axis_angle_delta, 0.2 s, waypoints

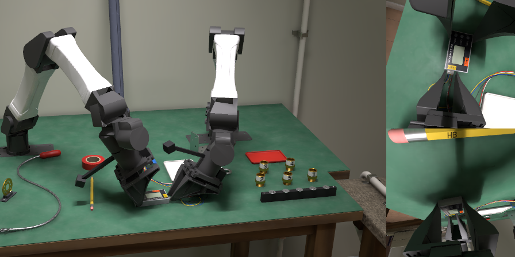R 412 -18 14, -2 53 -85, -100 -4 0, 49. L 417 74 17, 2 -49 -87, -100 -5 1, 22. Camera 1800 -252 801, -89 24 -39, 24 97 4

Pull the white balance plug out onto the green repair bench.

right position: 0.0 0.0 0.0; rotation: -0.48 0.87 0.14 0.1; gripper: 4.6
left position: 0.0 -0.1 -0.3; rotation: -0.92 -0.05 0.39 0.3
